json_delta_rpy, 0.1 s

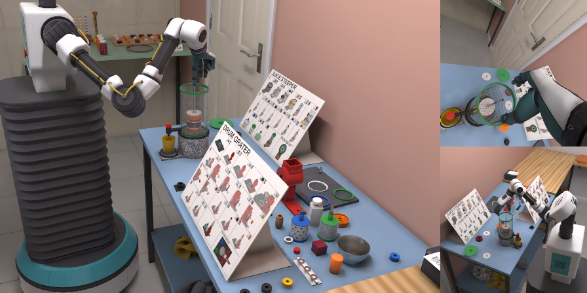R 477 -328 312, 1 2 -100, 67 74 3, 80, tips 16 -1 125, 23 93 126, 6 96 126, -10 41 65, -21 39 60. Base. Camera -177 -1769 822, 42 79 -45, 89 -45 4

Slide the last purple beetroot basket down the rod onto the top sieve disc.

{"arm": {"position": {"x": 19.7, "y": -2.2, "z": 1.4}, "rotation": {"roll": -0.4, "pitch": -0.2, "yaw": -3.9}, "grip": 0.75, "thumb": {"thumb_x": -0.9, "thumb_y": -2.8, "thumb_z": 0.3}, "middle": {"middle_x": 0.0, "middle_y": 1.9, "middle_z": 0.0}}}
